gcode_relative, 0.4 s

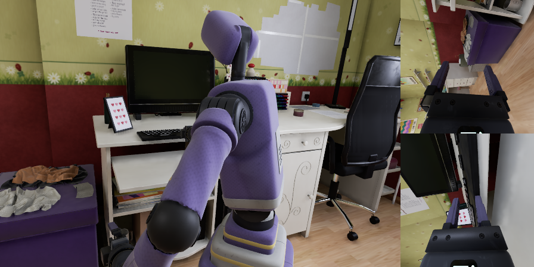R 391 -367 744, 63 -74 -23, -15 17 -97, 30. L 336 210 592, 77 -60 -19, -15 11 -98, 68. Camera -72 680 1062, 34 -90 -27, -93 -36 6

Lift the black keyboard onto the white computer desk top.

T1 G91 G1 X23.0 Y-22.8 Z0.0 A0.1 B0.2 C-0.1 S29.9
